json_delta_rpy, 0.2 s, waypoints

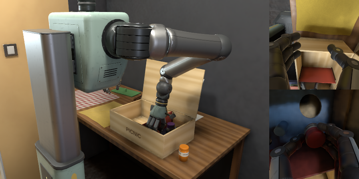R 342 -102 871, -22 -1 -98, -98 -2 22, 40, tips 0 -28 145, 23 15 147, 0 29 147, -23 17 147. L 350 262 1013, 0 0 -100, 100 1 0, 59, tips 0 40 145, 23 -37 147, 0 -37 147, -23 -38 146. Base. Camera -407 -758 1437, 64 70 -32, 74 -68 0

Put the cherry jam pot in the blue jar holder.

{"right": {"position": {"x": 0.0, "y": -0.5, "z": -1.4}, "rotation": {"roll": 0.0, "pitch": 0.1, "yaw": 0.4}, "grip": 0.32, "thumb": {"thumb_x": 0.0, "thumb_y": -0.6, "thumb_z": -0.2}, "index": {"index_x": 0.0, "index_y": 0.4, "index_z": -0.4}, "middle": {"middle_x": 0.0, "middle_y": 0.2, "middle_z": -0.3}, "ring": {"ring_x": 0.0, "ring_y": 0.3, "ring_z": -0.3}}, "left": {"position": {"x": 0.0, "y": 0.0, "z": -0.2}, "grip": 0.48, "thumb": {"thumb_x": 0.0, "thumb_y": 0.4, "thumb_z": 0.0}, "index": {"index_x": 0.0, "index_y": -1.1, "index_z": 0.0}, "middle": {"middle_x": 0.0, "middle_y": -0.4, "middle_z": 0.0}, "ring": {"ring_x": 0.0, "ring_y": -0.3, "ring_z": 0.0}}, "base": {"forward": 0.1, "left": 0.0, "turn_left": 0.0}}
